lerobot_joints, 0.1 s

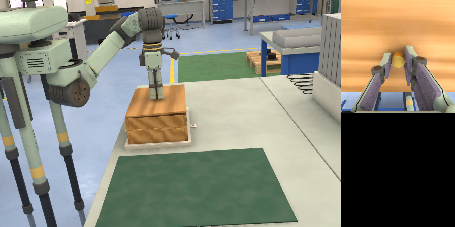R joints -61 114 61 123 53 98 -71, 550 -59 988, 0 0 -100, 0 -100 0, 22. Torso joints 577. Base. Camera 654 -1160 1357, -5 92 -38, 100 3 -8
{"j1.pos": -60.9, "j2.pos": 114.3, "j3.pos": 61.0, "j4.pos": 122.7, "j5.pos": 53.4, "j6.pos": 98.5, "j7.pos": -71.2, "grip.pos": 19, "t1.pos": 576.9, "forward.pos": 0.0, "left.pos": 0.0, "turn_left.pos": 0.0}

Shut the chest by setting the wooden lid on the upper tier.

{"j1.pos": -61.0, "j2.pos": 114.3, "j3.pos": 61.0, "j4.pos": 122.9, "j5.pos": 53.5, "j6.pos": 98.4, "j7.pos": -71.4, "grip.pos": 0, "t1.pos": 577.1, "forward.pos": 0.1, "left.pos": 0.0, "turn_left.pos": 0.0}
